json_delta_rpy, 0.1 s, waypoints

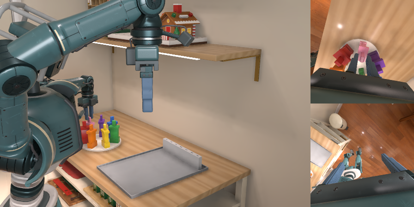R 388 -283 540, 0 0 -100, 0 -100 0, 110. L 34 766 140, 0 0 -100, 59 81 0, 24. Base. Camera 402 -987 737, 0 96 -28, 100 -1 -1

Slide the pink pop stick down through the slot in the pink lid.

{"right": {"position": {"x": -0.2, "y": -0.4, "z": -1.0}}, "left": {"position": {"x": 14.1, "y": -22.7, "z": 30.7}, "rotation": {"roll": 0.0, "pitch": -0.1, "yaw": -0.5}}, "base": {"forward": 0.0, "left": -0.1, "turn_left": 0.0}}
